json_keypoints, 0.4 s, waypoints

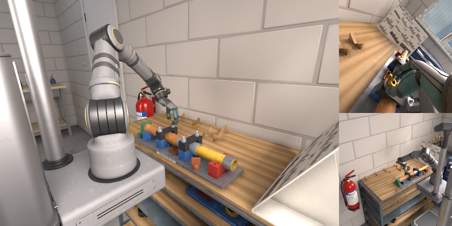R 411 122 134, 5 -4 -100, -7 -100 4, 24, tips 12 21 105, 18 58 106, 3 56 105. Base. Camera -129 -468 411, 63 72 -28, 74 -67 -4
{"arm": {"points": [405.1, 127.4, 253.4, 412.1, 144.1, 132.8, 409.0, 100.6, 134.4], "thumb": [11.7, 20.8, 104.8], "index": [18.0, 57.7, 106.2], "middle": [2.7, 56.4, 105.4]}, "base": [0.0, 0.0, 0.000]}

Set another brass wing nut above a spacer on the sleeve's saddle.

{"arm": {"points": [405.5, 127.8, 262.1, 412.6, 145.1, 141.5, 409.4, 100.5, 143.2], "thumb": [12.1, 21.2, 104.8], "index": [18.1, 57.6, 105.2], "middle": [2.8, 57.2, 105.4]}, "base": [0.0, -0.7, 0.000]}
